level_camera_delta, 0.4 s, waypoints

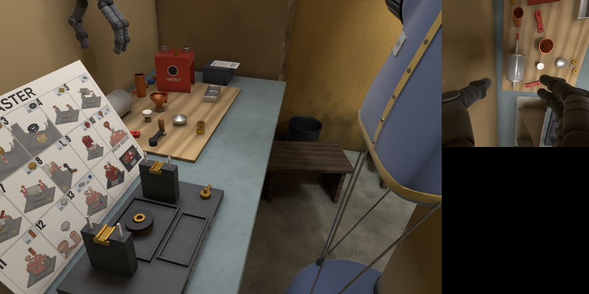R -339 241 906, 1 100 1, 96 -1 -28, 94, tips 0 -59 177, 15 58 178, -15 57 178. Camera 1293, 1 55 84, 100 -3 0

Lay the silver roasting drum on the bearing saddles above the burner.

R500662499500501500501t500500500i500500500m500500500
